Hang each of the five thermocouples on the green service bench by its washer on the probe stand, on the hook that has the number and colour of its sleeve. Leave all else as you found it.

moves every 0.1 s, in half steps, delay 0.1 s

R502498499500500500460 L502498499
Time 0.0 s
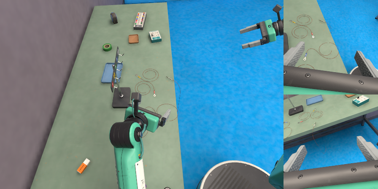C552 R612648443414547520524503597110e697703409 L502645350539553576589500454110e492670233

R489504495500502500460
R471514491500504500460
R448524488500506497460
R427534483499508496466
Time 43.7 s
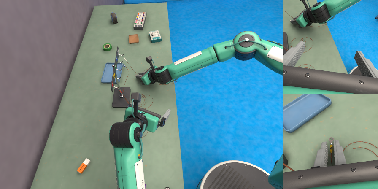C552 R481698439438556555566500575014e603632411 L501645350539552576589500454110e492669232

hold
hold
hold
hold
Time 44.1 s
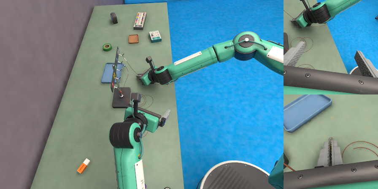C552 R481698438438556555566500575005e602632411 L501645350539552576589500454110e492669232

R508482501
R513458501
R514426500501496502500
R518408497501492502500
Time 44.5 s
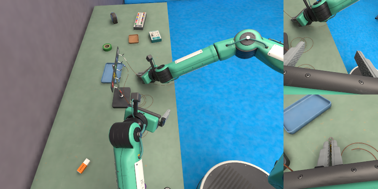C552 R482692438438556554566500575005e605627414 L501646350539552576589500454110e492669232

R520398498501486502500e536434524
R521398495502482503500e541434523
R520398486503478505500e545440522
R518402473501474504500e544442518
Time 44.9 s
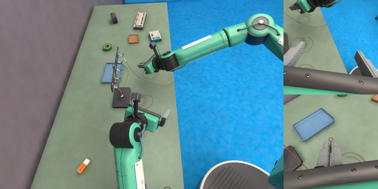C552 R486671437431554548557500582005e615612419 L501645350539552576589500454110e492669232

R513410452501472504500
R507422429502470506500
R501438414502470506500
R496450407502472506500e504472492
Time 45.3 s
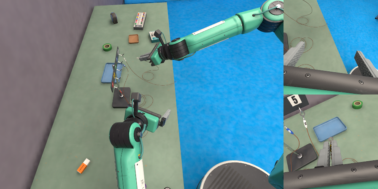C552 R488653425420550533538500592005e622603421 L502645350539552576589500454110e492669232

R494460401502474506500
R494462397501474504500
R489464398501474504500e486484483
R483466402502474506500e477484477
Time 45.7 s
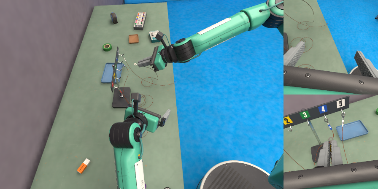C552 R486644404413547517519500598005e621598418 L501645350539552576589500454110e492669232

R469474417499478506500e468492471
R459482438498484504500e460498467
R460490467500490503500
R470496489
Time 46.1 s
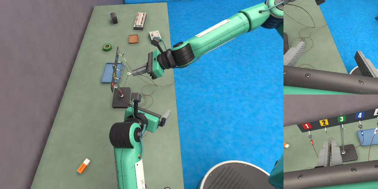C552 R478640388410544504505500600005e614596412 L501646350539552576589500454110e492669233

R486498500
hold
hold
hold
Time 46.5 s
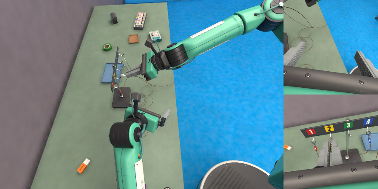C552 R474639387410544504504500600005e612597411 L502645350539552576589500454110e492669233

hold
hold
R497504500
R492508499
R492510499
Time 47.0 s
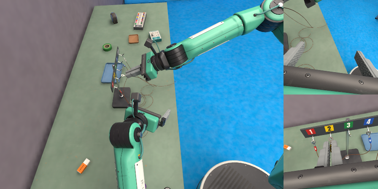C552 R473641387410544504504500600005e611597410 L501645350539552576589500454110e492669232

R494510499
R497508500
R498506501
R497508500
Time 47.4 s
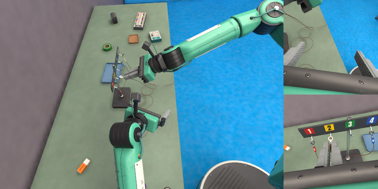C552 R471643387410544504504500600005e609600410 L501645350539552576589500454110e492669233

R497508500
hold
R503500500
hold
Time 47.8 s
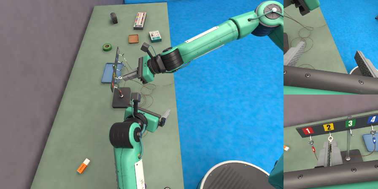C552 R470644387410544504504500600005e609601410 L501645350539552576589500454110e492669233

hold
R504498499500500500515
hold
hold
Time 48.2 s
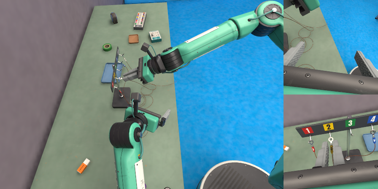C552 R470644387410544504504500600020e609601410 L501645350539552576589500454110e492669232

hold
hold
hold
hold
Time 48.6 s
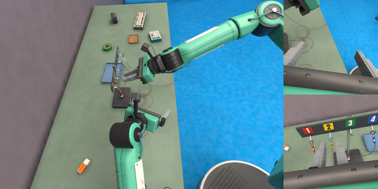C552 R470644387410544504504500600020e609601410 L501645350539552576589500454110e492669232

hold
hold
hold
hold
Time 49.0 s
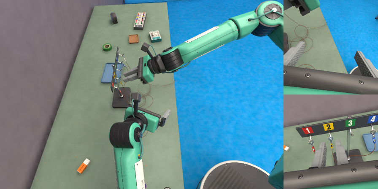C552 R470644387410544504504500600020e609601410 L501645350539552576589500454110e492669232

hold
hold
hold
hold
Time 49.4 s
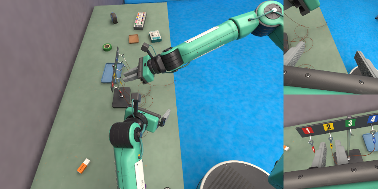C552 R470644387410544504504500600020e609601410 L501645350539552576589500454110e492669232

hold
hold
hold
hold
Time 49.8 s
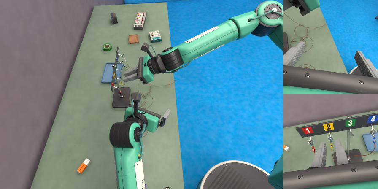C552 R470644387410544504504500600020e609601410 L501645350539552576589500454110e492669232

R526494502500498500500
R549492507500496497500e534478520
R573486527500494493500e556454524
R587482547499492488540
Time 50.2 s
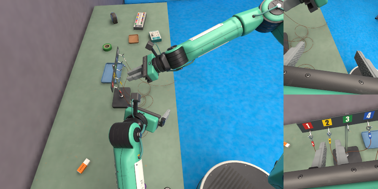C552 R479643390411546501501500600020e616596414 L501646350539552576589500454110e492669233

R590480562500492486540
R585482570500492483540
R574480578501490484540
R563478586501488487540
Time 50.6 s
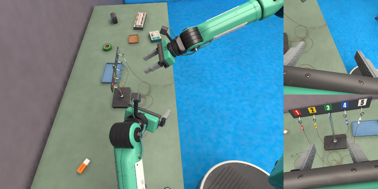C552 R496639404417556496495499600088e633590422 L501645350539552576589500454110e492669232

R544476594500484493522
R521472595499480498500
R492472596499478506500
R472470593500478510500
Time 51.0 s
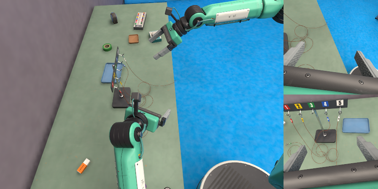C552 R502634423420558486484500599110e640603430 L502645350539553576589500454110e492669232

R468474586499478513500
R471476574499480513500
R480484555499484508500
R491488536499490506500
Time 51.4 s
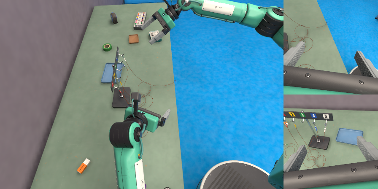C552 R495630442419551471467500594110e627619429 L501646350539553576589500454110e492669232

R500492517
R503496505501500502500
hold
hold
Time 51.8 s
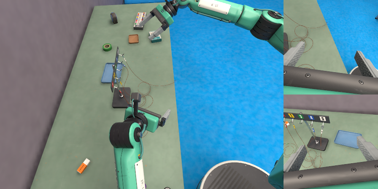C552 R495629444419550470465500594110e625620427 L502645350539552576589500454110e492669232

hold
hold
L503500500498492501460
L500504500497484502460
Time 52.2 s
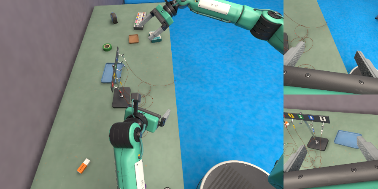C552 R494629444419550470465500594110e625620427 L501646350537553576590500456098e492669232

R504498499 L497508500492476503460
L494512499491470504460
L494514499491466504466
L496514498490464502500
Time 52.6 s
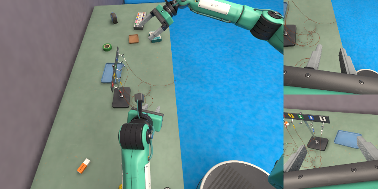C552 R494629444419550470465500594110e625620427 L500649350519558579597500477024e492666228

L495512496490464502500
L495512496491466501500
L495514496490466500500
L495514496490464500500
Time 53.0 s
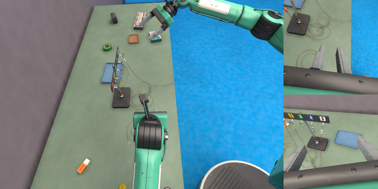C552 R494629444419550470465500594110e625620427 L498652349498564576600499503024e491663227

L495514496490464500500
L495512496489464498500
L497514495489464498500
L498514494489466498500
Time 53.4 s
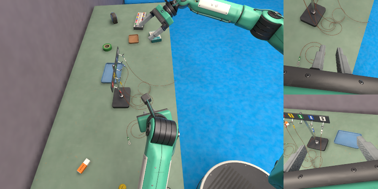C552 R494629444419550470465500594110e625620427 L496656349479570568595499530024e490663233

L497512492490466497500
L495512493489464495500
L497514495489464495500
L498514494491464494500
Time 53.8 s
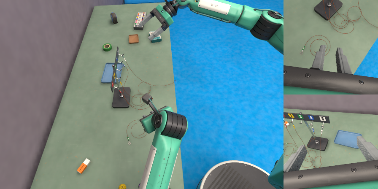C552 R494629444419550470465500594110e625620427 L495659347465576555584500554024e488664241

L500514493491464494500
L500512493491464494500e493490542
L498514494493466493500e488470525
L497514492493466493500e487460519
